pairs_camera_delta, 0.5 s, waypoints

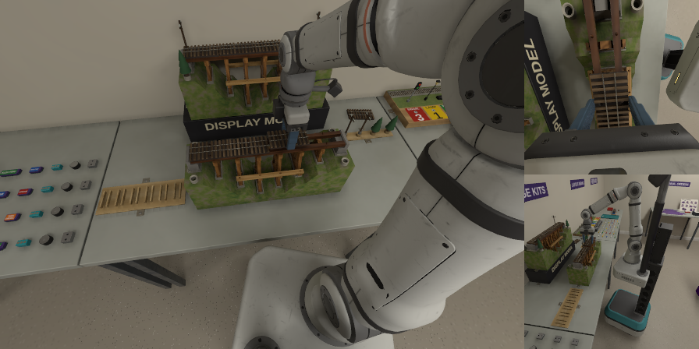R 71 -104 603, -1 55 83, 14 83 -55, 58. Base. Head 10 57. Camera 672, 0 -55 -84

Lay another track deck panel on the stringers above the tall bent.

position x=+0 y=+1 z=+6 rotation rx=+0.5 ry=+0.0 rz=+0.0 grip=-10 | base forward=+0 left=+0 turn_left=+0.0
